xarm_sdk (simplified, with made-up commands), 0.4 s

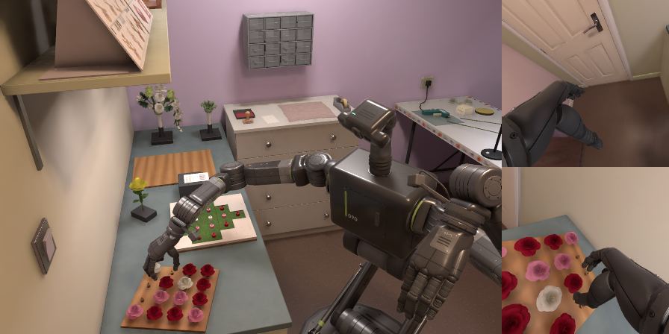R 622 -390 81, 0 0 -100, 98 -22 0, 54, tips 15 12 124, 24 81 126, 6 81 126, -10 40 66, -21 39 60. L 454 330 420, 0 0 -100, -100 0 0, 96, tips 15 12 123, 21 -106 124, 4 -106 125, -13 -107 122, -28 -104 102. Base. Camera 1027 518 973, -58 -66 -48, -75 67 -3
right.set_servo_cartesian([622.5, -390.0, 81.0, 179.9, 0.1, 77.2])
right.set_gripper_position(480)
right.move_thumb(15.2, 12.1, 124.5)
right.move_index(23.8, 81.4, 125.5)
right.move_middle(6.4, 81.2, 125.5)
right.move_ring(-9.8, 40.2, 65.9)
right.move_little(-21.3, 39.1, 59.5)
left.set_servo_cartesian([454.1, 330.2, 419.8, -180.0, 0.0, -89.9])
left.set_gripper_position(850)
left.move_thumb(15.0, 12.0, 123.1)
left.move_index(21.1, -105.7, 124.2)
left.move_middle(4.0, -106.2, 125.3)
left.move_ring(-12.5, -106.9, 121.5)
left.move_little(-28.1, -104.4, 102.2)
base.move(0.0, 0.0, 0.0)

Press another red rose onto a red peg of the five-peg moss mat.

right.set_servo_cartesian([623.6, -389.1, 46.1, 179.9, 0.1, 77.2])
right.move_thumb(15.3, 12.0, 124.5)
right.move_index(23.8, 82.1, 125.9)
right.move_middle(6.4, 81.3, 125.5)
right.move_ring(-9.8, 40.2, 66.0)
right.move_little(-20.7, 39.2, 59.7)
left.set_servo_cartesian([454.0, 330.1, 419.7, -180.0, 0.0, -89.9])
